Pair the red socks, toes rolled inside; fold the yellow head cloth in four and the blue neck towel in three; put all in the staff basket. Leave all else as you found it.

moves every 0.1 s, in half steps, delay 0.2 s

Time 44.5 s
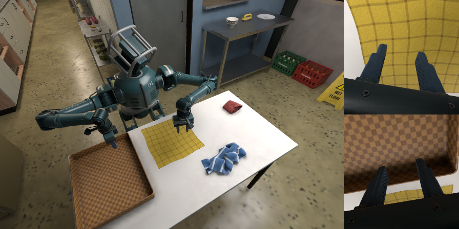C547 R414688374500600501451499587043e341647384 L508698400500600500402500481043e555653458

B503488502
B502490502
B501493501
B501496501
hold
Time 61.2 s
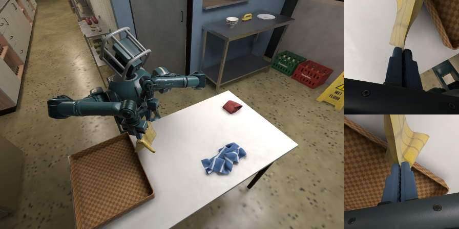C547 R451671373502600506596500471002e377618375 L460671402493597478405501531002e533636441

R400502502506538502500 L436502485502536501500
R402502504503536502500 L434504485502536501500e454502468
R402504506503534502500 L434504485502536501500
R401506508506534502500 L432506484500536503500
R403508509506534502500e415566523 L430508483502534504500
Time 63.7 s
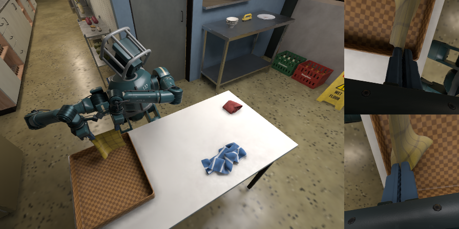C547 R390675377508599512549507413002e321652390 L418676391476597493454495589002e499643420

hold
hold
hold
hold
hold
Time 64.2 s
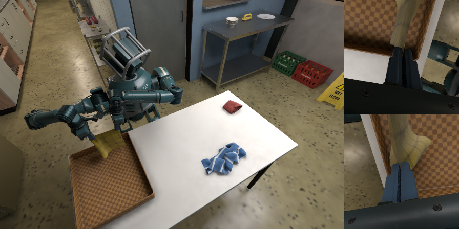C547 R390675377508599512549507413002e321652390 L418676391476597493454495589002e499643420

hold
R488508523505506504500 L496510509508508506500
R475520549511512508500 L487522520516516512500
R473536555516514512500 L485536524522518514500
R475548549518512513500 L487548520522516514500
R486560529516508512500 L494560508519510512500
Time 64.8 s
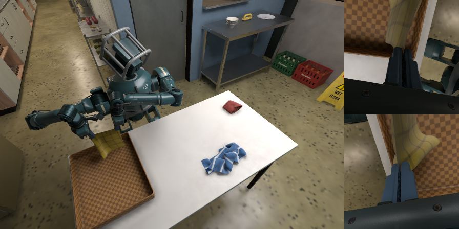C547 R388677382505599515545511411002e319656391 L416678393472596501460488591002e499647419

R498564506514502508500 L504566495514506508500e512550497
R514556471509498504500 L519558472508500503500e514530501
R528544443502496501500 L531544453501496498500e513520502
R535536431500494500500 L538536443498494496500
R536536429501494498500 L538536443498492496500
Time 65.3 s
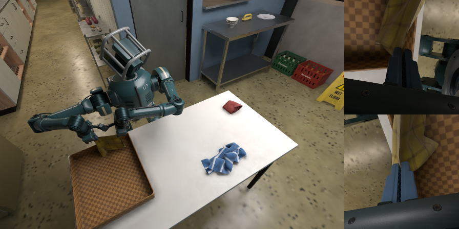C547 R386693386498596528538527411002e318661392 L416693394463591518470470591002e501661417

R535542431500494497500 L537540445498492496500
R533546433497492498500 L534544445496492495500
R533548433495492496500 L534548448496492495500
R532550434495494496500e541498463 L533550450495492494500
R530552437495494496500e543506463 L532552451494492495500
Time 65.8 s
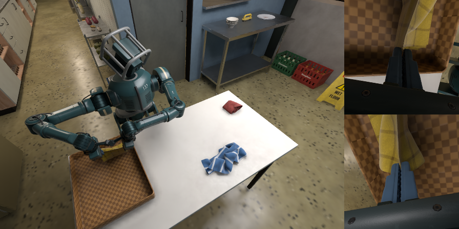C547 R396703368498596529543527414002e328651382 L424704379464592514464472589002e502666417

R527554440495494496500 L531554453494494495500
R526548449494496498500 L527546460495494494500
R519538462494498498500 L522538471496494495500
R508520479 L514520485
R502506491 L506506495
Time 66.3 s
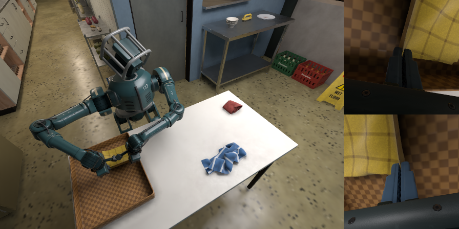C547 R405717352499596527548524416002e340652373 L432718366467594508458478588002e501672417

hold
R498500496
R498500496500498500526 L507500498500500497525
R499498494 L507498498
L504496495
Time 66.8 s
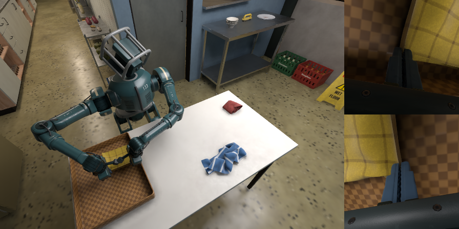C547 R406720350500597525549522415002e341652371 L433720365467594507457479588005e501673417

R502496497 L502496497
R504490495 L501490498
R504464498 L503462500e504474501
R508434503 L508430503e510456500
R518414509497500500500 L522412511500498500500
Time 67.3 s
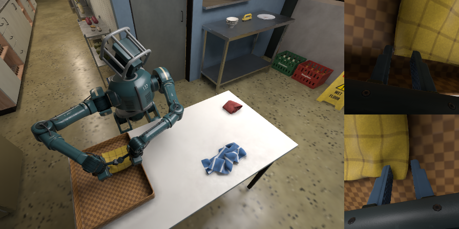C547 R406718349500597525549522416028e342652371 L434718364468595507457479588028e501672417

R533412510497500500503 L540412517501494496503
R557426508493500500500 L561426526502488491500
R579446505487500500500e558454483 L579442532504482485500
R595462504483500502503e572452481 L593458536503476482500
R599472502482500501505e578458483 L597468538504474481504
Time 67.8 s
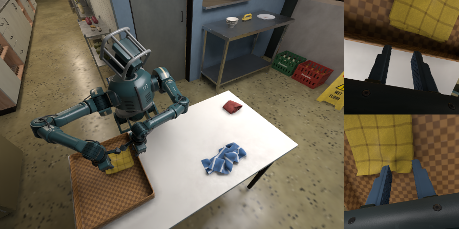C547 R416697351500598520549518415031e346644371 L445697369473596505449481584031e508660419

R596482500481500498500 L598476539503472480500
R590488500481500498500 L599482538501470478500e562472544
R574494501486500499500 L599486538500472480500e558476546
R557496501488500499500 L593490536500474483503e554480548
R530498500 L576496529499478484500
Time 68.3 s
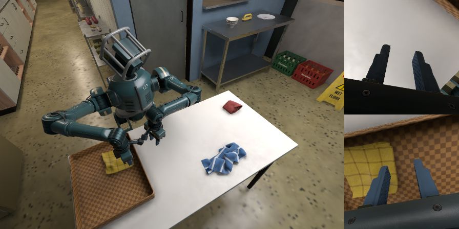C547 R442690352499600504549504413036e367633367 L472689379491600501426492567035e527651430

R508500499498500499503 L556498522500484487500
L530500513500490493500
hold
hold
hold
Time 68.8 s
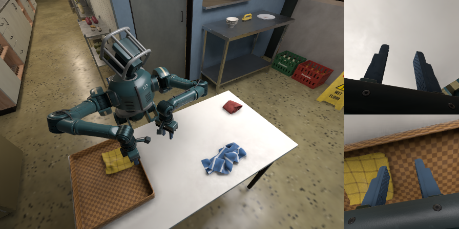C547 R447690352500600500549500413039e374631367 L487688386501600500416501555038e537648440

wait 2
B500502500
B500506500
B500511500
B500517500
B500523500
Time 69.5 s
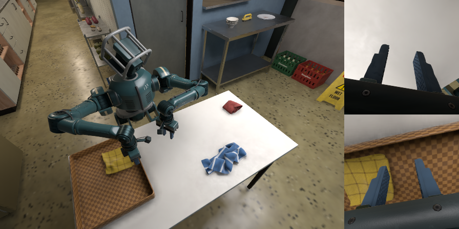C547 R449690353500600500549500413039e375632367 L489688386501600500416501555038e538648440

B500527501
B500530501
B500532501
B500534500
B500535500
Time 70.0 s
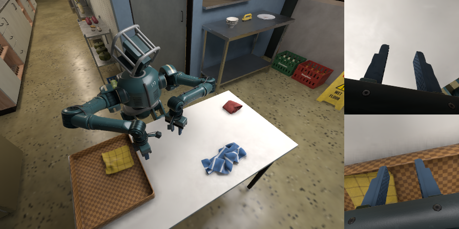C547 R461690360500600500549500413039e386632374 L501688393501600500416501555038e549648447

B499534500
B499532501
B500529501
B500526500
B500522500
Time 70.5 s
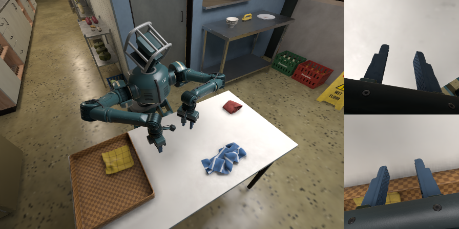C547 R478690369500600500550500413039e403632383 L517688403501600500416501554038e565648456

B500516500
B500510500
B500505500
hold
hold
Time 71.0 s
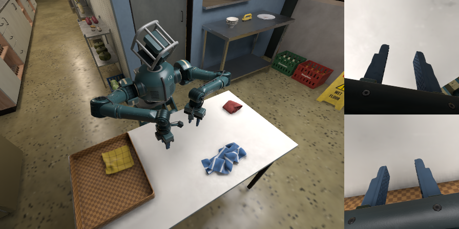C547 R486690374500600500550500413039e412632388 L526688408501600500416501554038e575648462

R527508488504506488500 L524502505500484500500
R554514475508512476500 L550504513500470500500
R566520472510514473500 L561508516500464500500
R569520472512514471500 L559508515500464500500
R574526471513514470500 L558506513500464500500
